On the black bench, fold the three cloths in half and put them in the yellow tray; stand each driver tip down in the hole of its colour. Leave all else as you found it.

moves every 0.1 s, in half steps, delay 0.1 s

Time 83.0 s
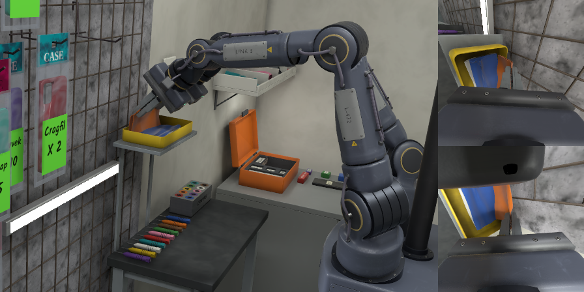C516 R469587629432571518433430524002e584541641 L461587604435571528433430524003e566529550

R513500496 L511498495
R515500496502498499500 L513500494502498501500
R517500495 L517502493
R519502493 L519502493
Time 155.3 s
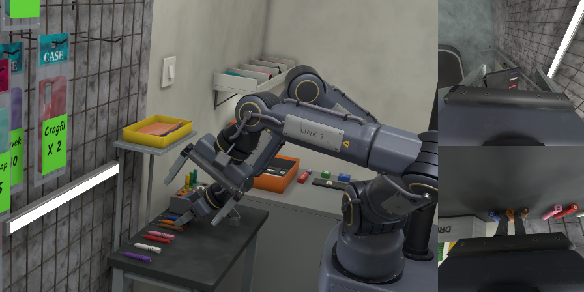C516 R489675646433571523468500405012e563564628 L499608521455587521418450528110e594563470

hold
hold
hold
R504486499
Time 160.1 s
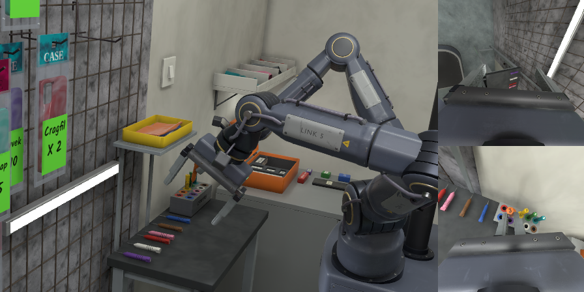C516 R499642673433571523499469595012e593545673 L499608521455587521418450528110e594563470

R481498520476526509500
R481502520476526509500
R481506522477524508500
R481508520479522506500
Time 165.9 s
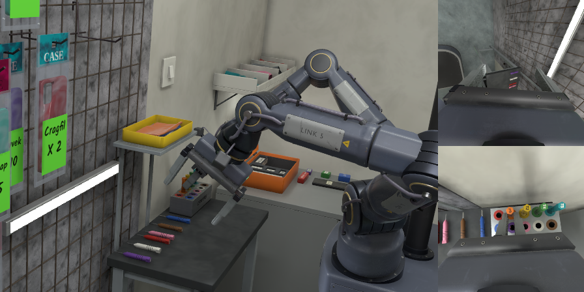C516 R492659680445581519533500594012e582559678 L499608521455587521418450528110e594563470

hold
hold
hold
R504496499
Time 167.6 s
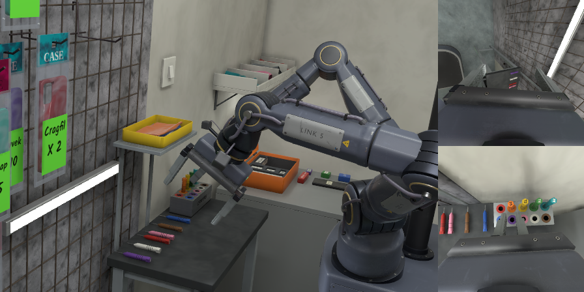C516 R497652677444580520530498595019e588552676 L499608521455587521418450528110e594563470

R532484472520478505500
R533486468522476504500
R524488468523476506500
R515490473524476504500
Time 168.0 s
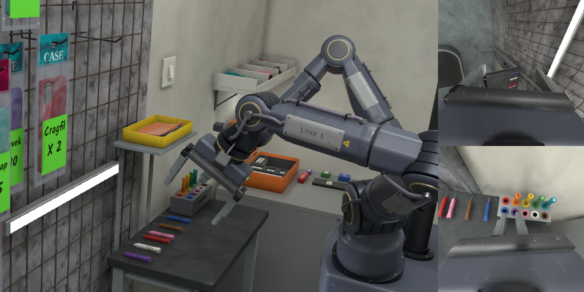C516 R504649671437575522514483598019e591547673 L499608521455587521418450528110e594563470

R507494475525474499500
R503498474524474495500
R502500477523476492500
R500500477524476491500e487492468
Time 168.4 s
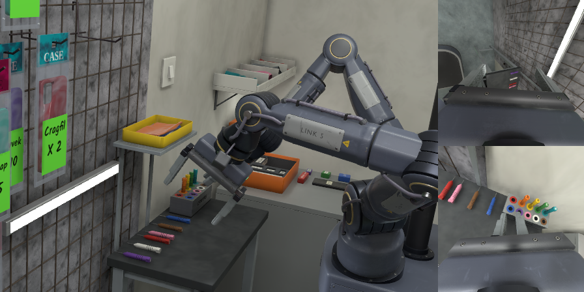C516 R506648665433570523496466594019e591546672 L499608521455587521418450528110e594563470

R499500475524474491500e489492468
R501500475523474492500e490494472
R500498477523476492500
R498498478523476493500
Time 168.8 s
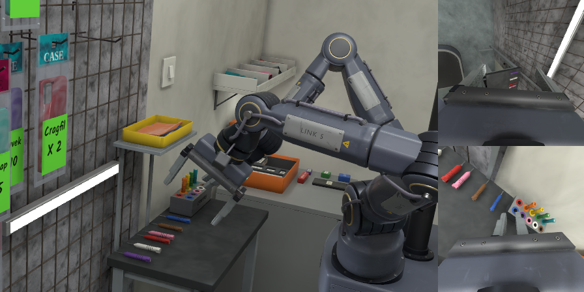C516 R506648659433571522476451584019e589545665 L499608521455587521418450528110e594563470

R497500476523476493500
R499502475524476491500
R497500476524474491500
R497500474523474492500
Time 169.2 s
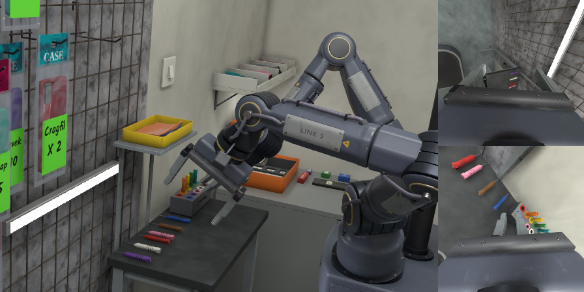C516 R505648654433571523459439567019e587544659 L499608521455587521418450528110e594563470

R497500476523476492500
R495500476523476492500
R495500476523476492500
R495500476523476493500
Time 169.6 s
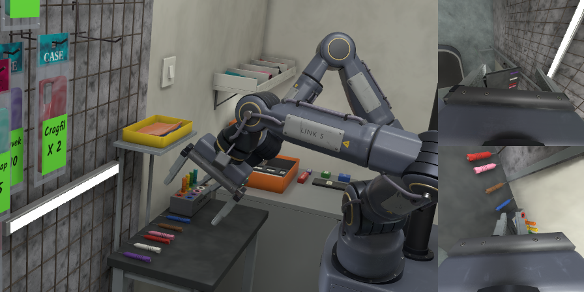C516 R504649648433571523443432546019e585543653 L499608521455587521418450528110e594563470

R495500476523474493500
R493500477523476492500e491498461
R493500477523476492500e490498457
R493502475524474491500
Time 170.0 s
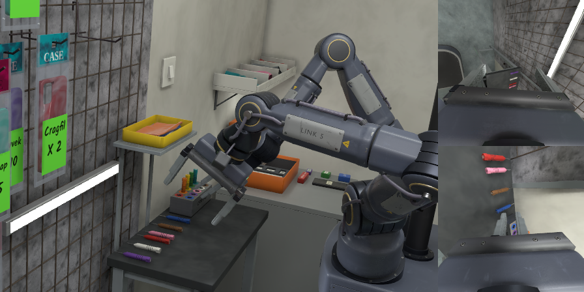C516 R502649643433571523433429522019e583543646 L499608521455587521418450528110e594563470

R493502477525476493500
R493502477523476493500
R493502477523476492500
R493504477523474492500
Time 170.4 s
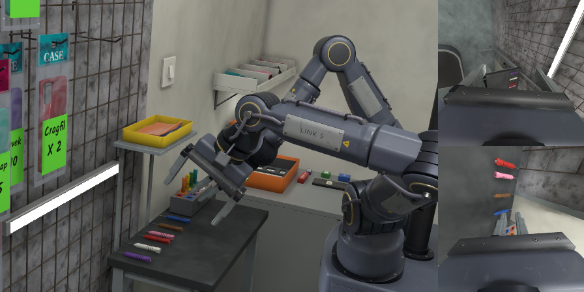C516 R500650638433570523427432496019e581543638 L499608521455587521418450528110e594563470

R493506475523474492500
R493506475523476492500
R493506477523476493500
R493508477523476493500
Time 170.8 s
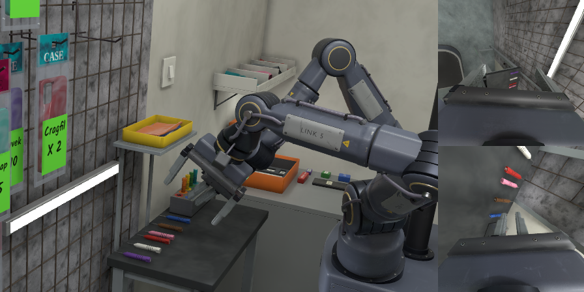C516 R498651632433571523426440470019e579544630 L499608521455587521418450528110e594563470

R492510477523476492500
R491510476523476492500
R492510477523476493500
R492512477523474492500
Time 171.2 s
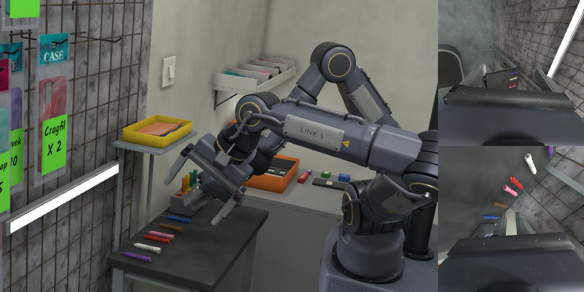C516 R496653627433571523431451447019e578547623 L499608521455587521418450528110e594563470

R492514477523474492500
R492516479525476493500
R492516477525476493500e494522456
R490518480523476492500e495522460
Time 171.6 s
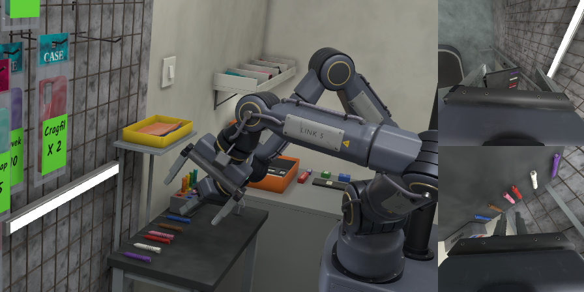C516 R494657622433571523441467427019e576550615 L499608521455587521418450528110e594563470

R484528482523474492500
R480536487523476492500
R476540488519480493500
R475540493517482495500
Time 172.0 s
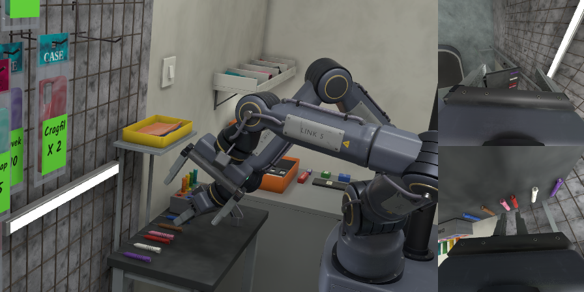C516 R490663617433571523454485412019e573557607 L499608521455587521418450528110e594563470

R481532497512486497500
R489520497508492498500
R496510499504496499500
R500502500
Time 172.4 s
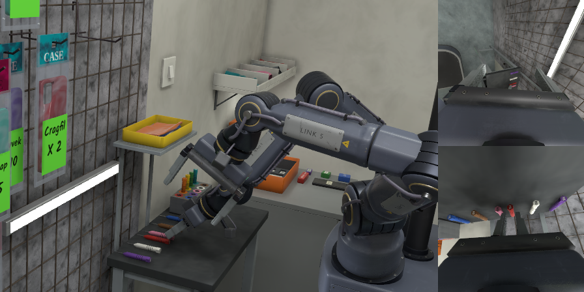C516 R485671616433571523463495407019e569564604 L499608521455587521418450528110e594563470

hold
hold
R501502502502500499500
R497504505504498499500
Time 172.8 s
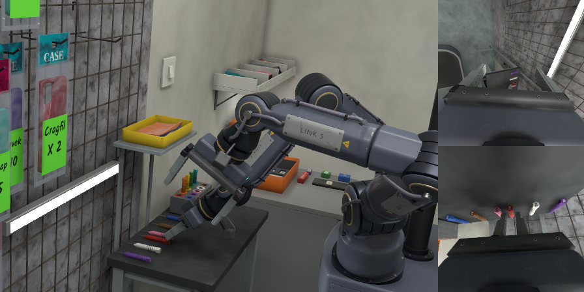C516 R485671616433571523464496407019e569565604 L499608521455587521418450528110e594563470

R493508506504496499500
R491510507504494499500
R490512507
R490512507
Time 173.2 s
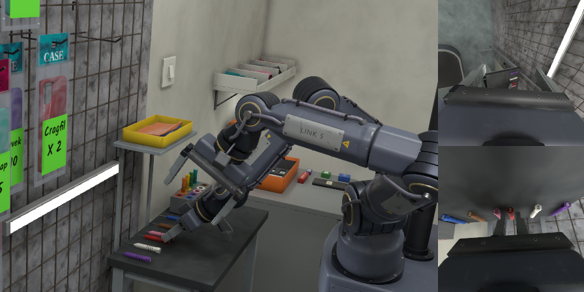C516 R483673617433571523467499406019e567567604 L499608521455587521418450528110e594563470

R491508505501500502500
R497506503
R501502502
hold
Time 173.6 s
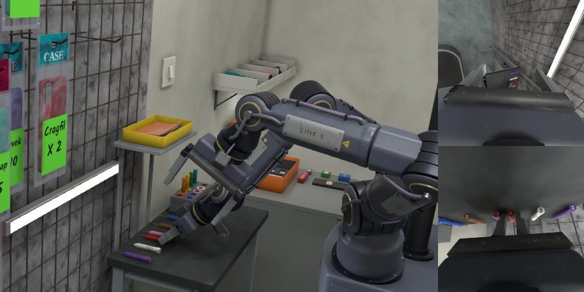C516 R481676618433570523467500406019e566570604 L499608521455587521418450528110e594563470

R500498500500500500497
hold
R502498501
hold
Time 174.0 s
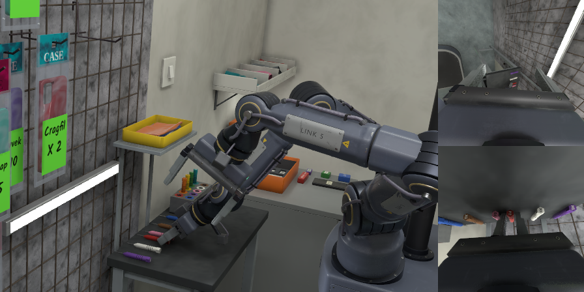C516 R481676618433571523467500406018e566570604 L499608521455587521418450528110e594563470

R502498501500500500497
hold
R502498501500500500497
hold
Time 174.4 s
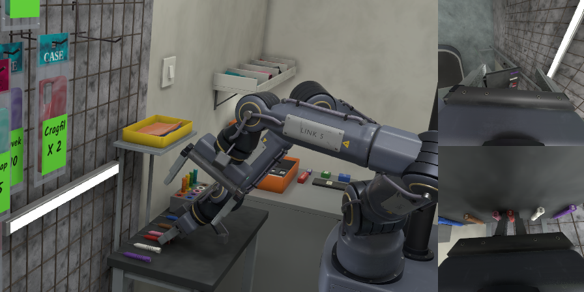C516 R481676618433571523467500406015e566570604 L499608521455587521418450528110e594563470

R502498501500500500497
hold
hold
R506490500
R508482500
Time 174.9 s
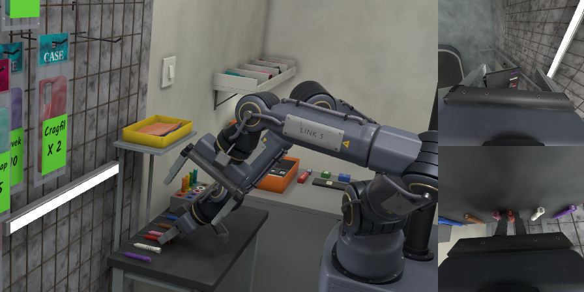C516 R481675618433571523467500406014e566570604 L499608521455587521418450528110e594563470

R506478498
R506478498
R508478500
R508480500
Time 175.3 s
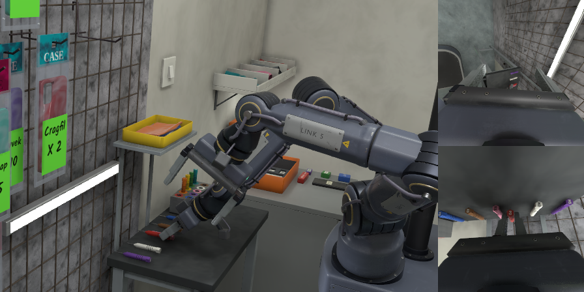C516 R481672617433571523467500406014e567567604 L499608521455587521418450528110e594563470

hold
R502496501
hold
hold
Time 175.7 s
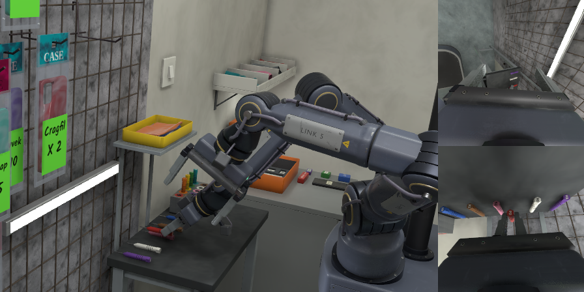C516 R482669617433571523467500406014e569565605 L499608521455587521418450528110e594563470

R505494505497504503500
R510488507491508505500
R515482510485514506500
R518478514481520507500
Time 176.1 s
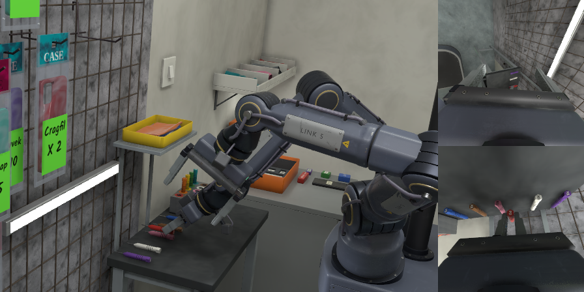C516 R483668618433570523463495407014e569564605 L499608521455587521418450528110e594563470

R521476517479522506500
R521474517477524508500
R521476517477524508500
R521476517477524508500
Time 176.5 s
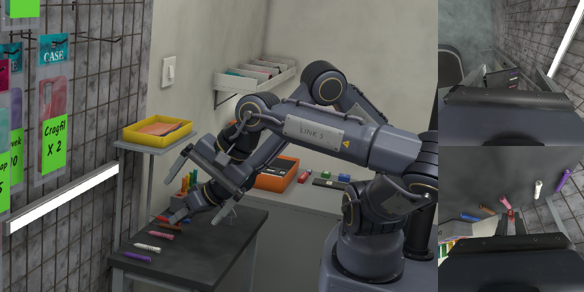C516 R487663621433570523448478417014e572558610 L499608521455587521418450528110e594563470

R520476519476526509500
R518478520476526509500
R518480520477524508500
R518480520477524508500
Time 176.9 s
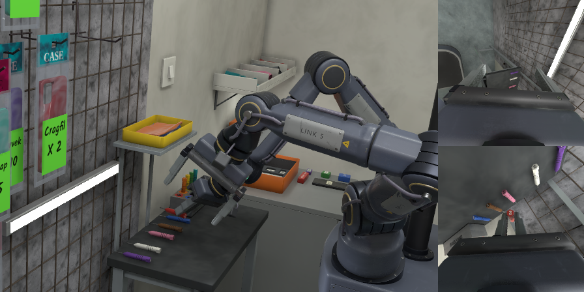C516 R491658625433570523436461434014e574552617 L499608521455587521418450528110e594563470

R516482520477524508500
R514484521476526509500
R514482521476526509500
R516484520477524507500
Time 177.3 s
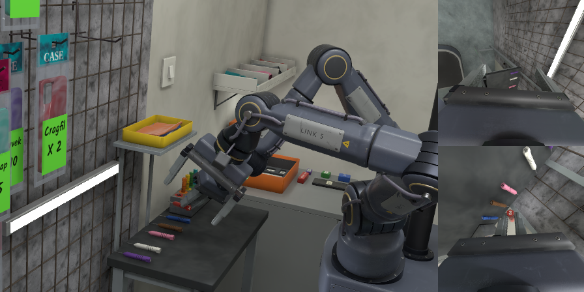C516 R494654629433570523429448453014e576548625 L499608521455587521418450528110e594563470

R514484521477524508500
R515484523476524509500
R515486523477524508500
R514486521477524508500
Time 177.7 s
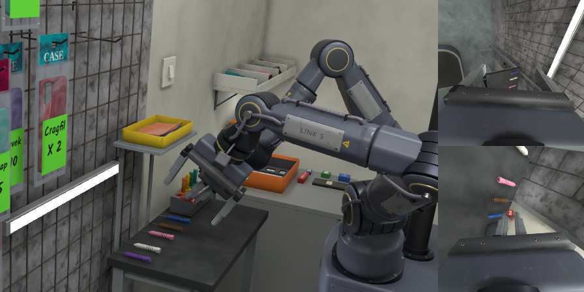C516 R497651635433571523426436480014e579545632 L499608521455587521418450528110e594563470

R514486521477524508500
R514486521476526509500
R513488523476526509500
R512488521476524509500
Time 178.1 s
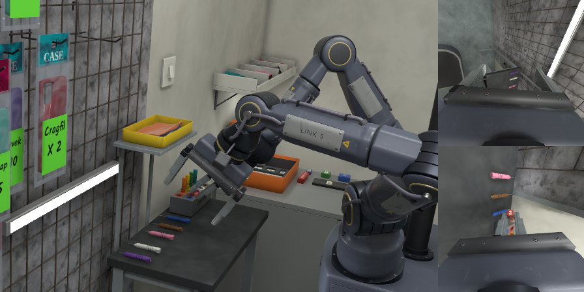C516 R499648639433571523429430506014e581543639 L499608521455587521418450528110e594563470

R512488521477524508500e512492521
R512490520477524508500e511494518
R512488520476526509500
R510490522476526509500
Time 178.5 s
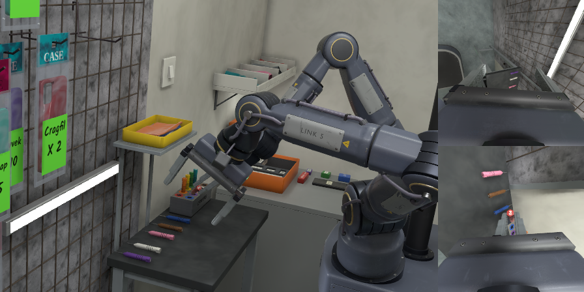C516 R501646643433570523437429532014e584541644 L499608521455587521418450528110e594563470

R510490522477524508500
R508492523477524508500
R506492521477524508500
R502492522476524509500
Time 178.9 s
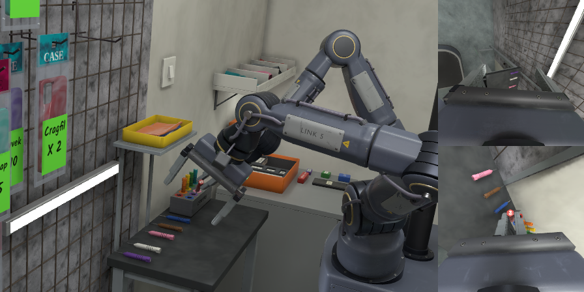C516 R503644647433570523448433553014e587541650 L499608521455587521418450528110e594563470

R498492523476526509500
R496492524477526508500
R494492524477524508500
R493492525476524509500
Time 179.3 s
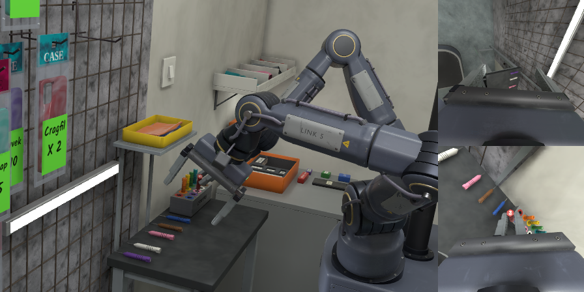C516 R502643653433571523466443575014e588541655 L499608521455587521418450528110e594563470

R490492524476524509500
R489492526477524508500
R487494529477526508500
R487494527476524509500
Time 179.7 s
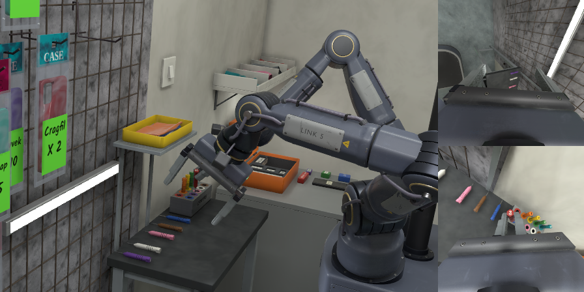C516 R499641658433571523484456589014e589542660 L499608521455587521418450528110e594563470

R485496527476524509500
R485494527477524508500
R484496525477526508500
R485498527477526508500
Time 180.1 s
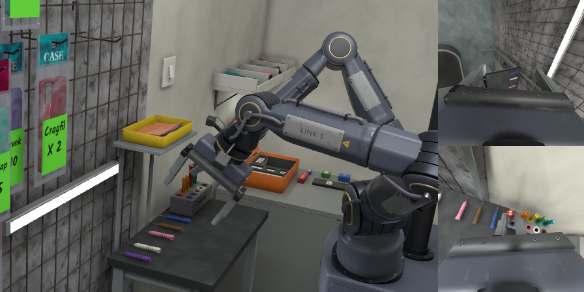C516 R495641664433571523504473596014e589544663 L499608521455587521418450528110e594563470

R483502528476524509500
R483506528477524508500
R482508526479522506500
R484508523483518505500
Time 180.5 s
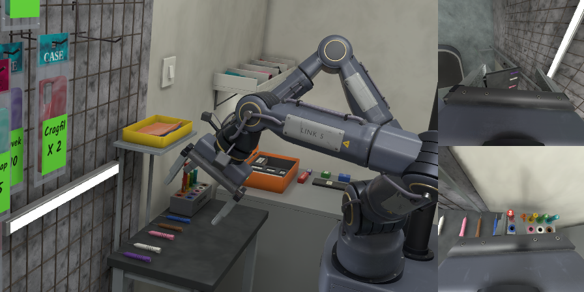C516 R491642669433571523522489597014e587547666 L499608521455587521418450528110e594563470

R488508518487512504500
R494506510490508503500
R497502505
hold
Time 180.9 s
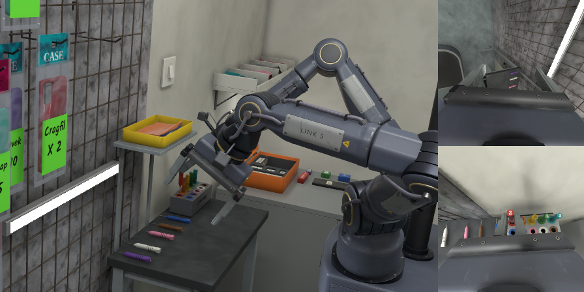C516 R488644673434572522532501595014e585549668 L499608521455587521418450528110e594563470

R502498501
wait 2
R504504499500502500500
R504508499
R502510499
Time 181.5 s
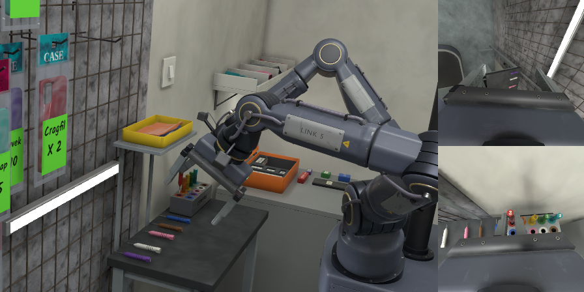C516 R488644673434572523533500594014e585550668 L499608521455587521418450528110e594563470

R502510499
R502510499
R502510501
R502510501
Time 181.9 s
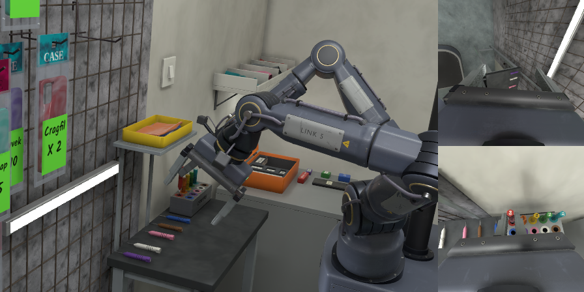C516 R488646673434572523533500594014e583551669 L499608521455587521418450528110e594563470

R502510499
R502510499
R502510501
R502510501
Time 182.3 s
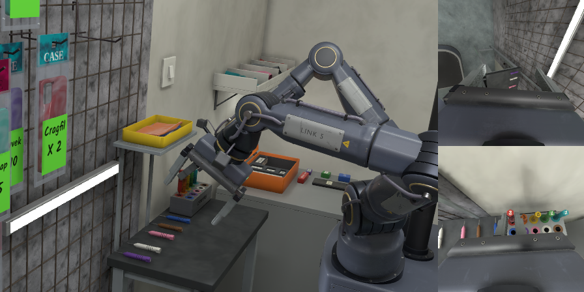C516 R488649673434572523533500594014e582552669 L499608521455587521418450528110e594563470

R502510501e493504498
R502510501
R502510501
R502510501
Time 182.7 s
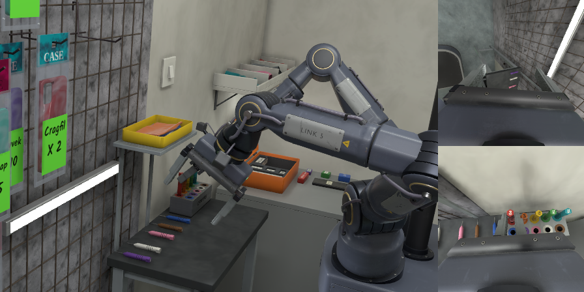C516 R488651673434572523533500594014e581554669 L499608521455587521418450528110e594563470

R502508501
R502508501
R504510501
R504510499
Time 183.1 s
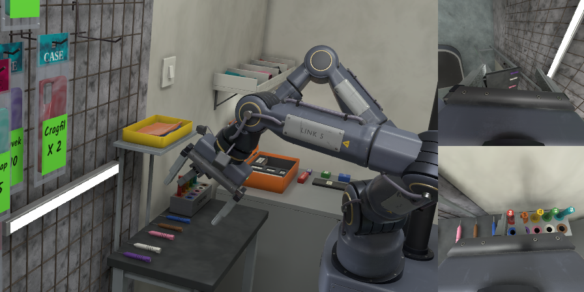C516 R488654673434572523533500594014e580555670 L499608521455587521418450528110e594563470

R502510499
R502510501
R502508501
R502504501
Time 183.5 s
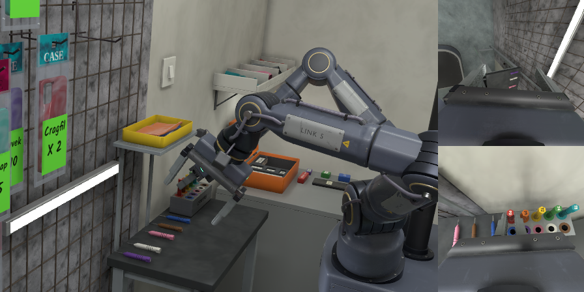C516 R488657673434572523533500594014e579557671 L499608521455587521418450528110e594563470

R502504501
hold
hold
R502498499500500500507
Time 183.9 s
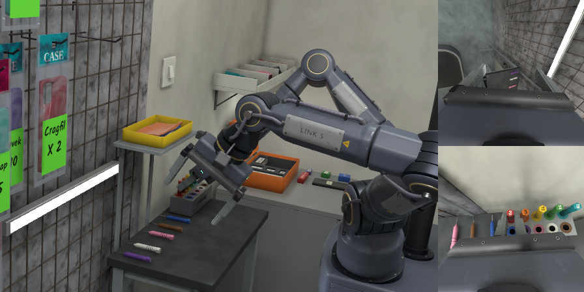C516 R488658673434572523533500594014e578558672 L499608521455587521418450528110e594563470

hold
hold
hold
hold
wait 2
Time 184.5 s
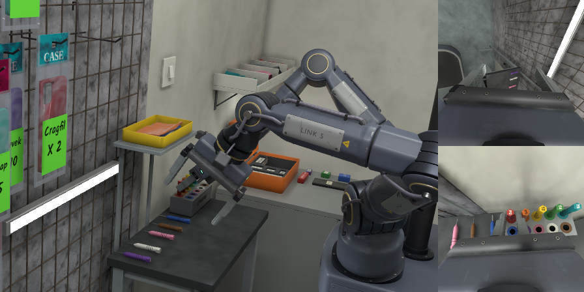C516 R488658673434572523533500594021e578558672 L499608521455587521418450528110e594563470

R504496501
R506494500
R510490497
R515484496
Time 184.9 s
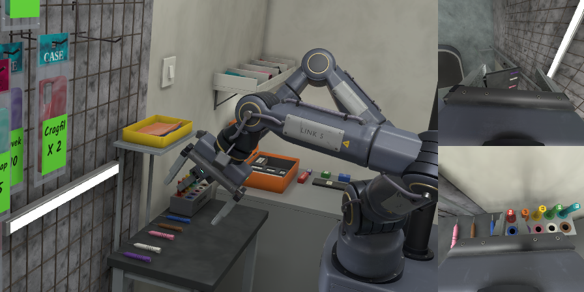C516 R488657673434572523533500594021e579557672 L499608521455587521418450528110e594563470

R519478495
R523476493
R519482495
R510492499
